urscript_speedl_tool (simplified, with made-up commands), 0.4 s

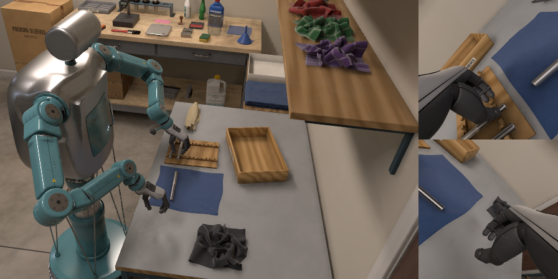R -140 1073 993, 0 100 0, 100 0 -6, 30, tips 15 24 125, 21 69 125, 4 70 126. L -75 1093 1376, 0 100 0, -100 0 8, 21, tips 15 -29 124, 21 -65 125, 4 -65 125. Base. Camera 1960, 4 59 80, 100 -6 0

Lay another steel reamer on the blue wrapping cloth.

right: speedl(in_tool([0.000, 0.000, 0.000, 0.00, 0.00, 0.00]), a=5)
right: rq_move(176)
right: set_thumb([0.000, 0.000, 0.000])
right: set_index([0.000, 0.000, 0.000])
right: set_middle([0.000, 0.000, 0.000])
left: speedl(in_tool([-0.095, 0.003, 0.004, 0.00, 0.00, 0.00]), a=5)
left: rq_move(199)
left: set_thumb([0.000, 0.000, 0.000])
left: set_index([0.000, 0.000, 0.000])
left: set_middle([0.000, 0.000, 0.000])
set_base([0.000, 0.000, 0.000])
